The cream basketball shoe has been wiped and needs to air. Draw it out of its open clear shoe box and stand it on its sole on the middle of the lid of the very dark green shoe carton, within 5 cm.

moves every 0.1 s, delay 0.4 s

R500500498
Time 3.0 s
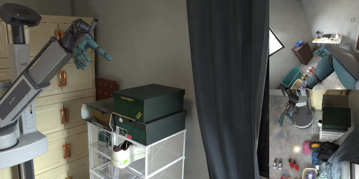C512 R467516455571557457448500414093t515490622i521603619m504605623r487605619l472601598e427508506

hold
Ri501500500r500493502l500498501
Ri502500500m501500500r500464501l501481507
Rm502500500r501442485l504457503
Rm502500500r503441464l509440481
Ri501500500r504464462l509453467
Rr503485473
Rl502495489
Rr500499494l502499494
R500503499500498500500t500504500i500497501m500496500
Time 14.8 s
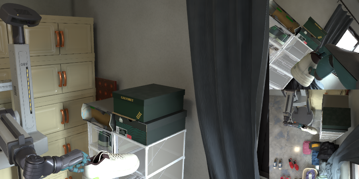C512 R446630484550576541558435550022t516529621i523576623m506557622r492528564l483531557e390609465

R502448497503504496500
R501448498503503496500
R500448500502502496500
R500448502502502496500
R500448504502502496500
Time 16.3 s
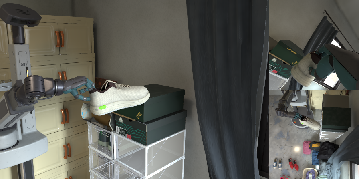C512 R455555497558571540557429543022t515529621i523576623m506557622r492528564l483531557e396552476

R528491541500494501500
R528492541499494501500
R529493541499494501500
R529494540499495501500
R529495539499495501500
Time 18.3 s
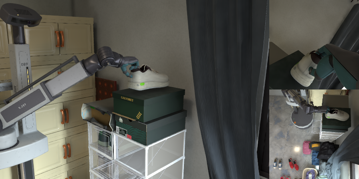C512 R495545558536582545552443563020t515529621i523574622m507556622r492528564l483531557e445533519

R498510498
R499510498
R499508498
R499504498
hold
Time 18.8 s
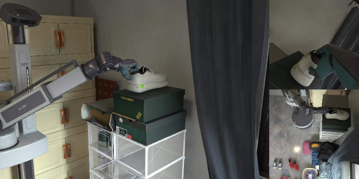C512 R495549558537579548549439563020t515529621i523573622m507556623r492528564l483531557e444539517

hold
R500499498
Rt503518494i500497500m498491496
hold
hold
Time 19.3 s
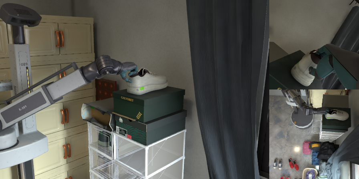C512 R494551558537579548549439563019t514530621i523573622m507556623r492528564l483531557e444541517

R500500498500500500500t502516495i500497500m499492497
Rt501507498i500499500m500497499r500500499
Rt500499500i501500500m501500500r500501500l500501500
Ri500501500m500500499r499500500l500500499
Rt500499500m500499499r500500499l500499500
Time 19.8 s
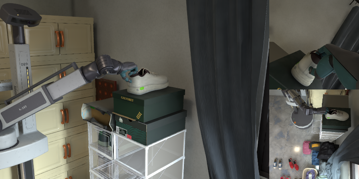C512 R494551558537580548549440563019t515530621i523574622m506556622r492528564l483531557e444540517

Ri500501500m499499499r500499500l500499500
Rt501497500i500502500m500500499l500500501
Rt501492500i500506500m499505499r500500503l500500502
Rt501487501i501511501m499513499r500501505l500500505
Rt501485501i501514500m499522499r500501505l500501509
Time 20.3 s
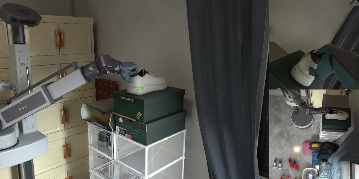C512 R494551558537580548549440563024t514529621i523576622m507560623r492528564l482531556e444540518

Rt500490501m500520499r499502508l500501507
Rt500496500i500504499m500510500r499501503
Rt500497500i500502500m500504501r500501503l500500505
R500495498501500500500t500495500i500503499m500503501r500501503l500500505
R499489496501500499500t500496500r500501503
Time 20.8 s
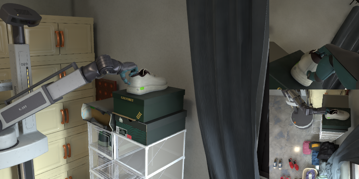C512 R494551558537580548549439563058t515513622i524591622m506581622r492529572l482531564e444541517

R497483494501501499500i500501500r500501503l500501502
R494478492502501499500i500498500l500501502
R489474487502501499500
R484472481502501498500i500497501
R481476476502502498500
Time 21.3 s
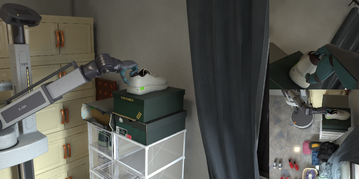C512 R494547557538579549549438562068t515508622i524595622m506587623r492531577l482532569e443538517

R480480474501502499500i500497501
R483486478
R487491483501501500500i500497500
R493495490i500498500
hold
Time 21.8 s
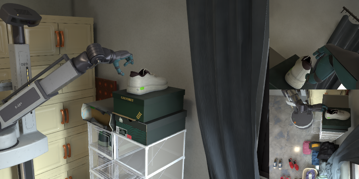C512 R486534548541576550549435559066t515508622i524591623m506587623r492531578l482532571e434529509

R500500498
hold
hold
hold
hold
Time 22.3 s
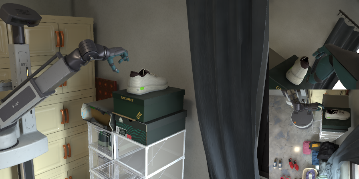C512 R482532544542576550549435558064t515508622i524588623m506587623r492531578l482532571e431527506

R500499498
hold
hold
hold
hold
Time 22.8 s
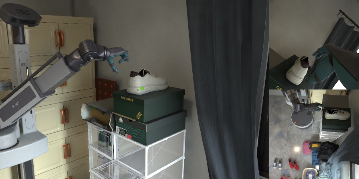C512 R482532544542576550549435558064t515508622i524588623m506587623r492531578l482532571e431527505

hold
hold
hold
hold
hold
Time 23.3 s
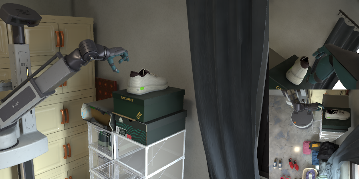C512 R482532544542576550549435558064t515508622i524588623m506587623r492531578l482532571e431527505

done
